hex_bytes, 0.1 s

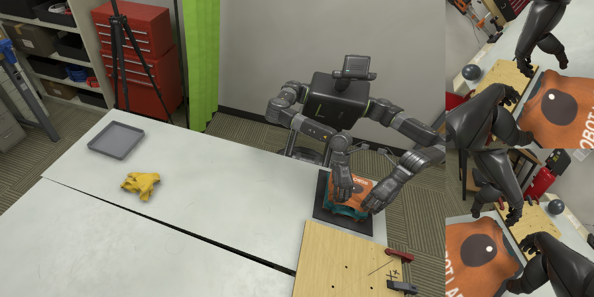R 507 893 606, 2 100 6, 14 6 -99, 71, tips 15 4 125, 21 90 125, 4 90 126, -13 90 121, -28 91 109. L 622 894 559, 2 100 6, 79 -6 61, 70, tips 15 -4 124, 21 -90 126, 4 -89 125, -13 -90 122, -27 -92 108. Base. Camera 1026, 2 73 68, 100 -2 0

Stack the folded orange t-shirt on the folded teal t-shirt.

80E7EE79680080080041F80080080080080080080080080080080080080080080080881379F80080080044C800800800800800800800800800800800800800800800800800800
